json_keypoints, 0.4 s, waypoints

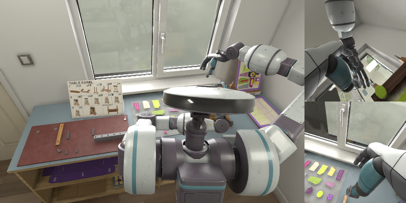R 795 -218 435, -5 33 -94, 99 16 0, 76, tips 21 10 153, 30 106 155, 6 106 154. L 640 -278 399, 99 16 0, -5 30 -95, 40, tips 22 -28 153, 34 -88 155, 9 -88 155. Base. Camera -294 160 1112, 75 -1 -67, 0 -100 2
{"right": {"points": [801.8, -257.7, 547.7, 747.8, -225.2, 434.8, 842.8, -210.3, 434.6], "thumb": [21.1, 9.6, 153.4], "index": [30.2, 106.3, 155.1], "middle": [5.7, 105.9, 154.4]}, "left": {"points": [521.4, -296.3, 399.6, 638.4, -268.7, 370.5, 641.5, -286.5, 427.8], "thumb": [21.7, -27.8, 152.8], "index": [33.8, -88.2, 154.5], "middle": [9.0, -88.4, 154.8]}, "base": [0.0, 0.0, 0.000]}

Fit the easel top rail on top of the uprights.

{"right": {"points": [801.3, -258.8, 547.8, 747.5, -226.2, 434.9, 842.3, -211.3, 434.8], "thumb": [20.9, 10.0, 153.4], "index": [30.1, 106.6, 155.0], "middle": [5.8, 106.1, 154.5]}, "left": {"points": [520.9, -297.2, 399.7, 638.0, -269.7, 370.6, 641.0, -287.4, 427.8], "thumb": [21.5, -28.0, 152.8], "index": [33.7, -87.9, 154.4], "middle": [9.0, -88.3, 154.9]}, "base": [13.5, 35.4, -0.015]}
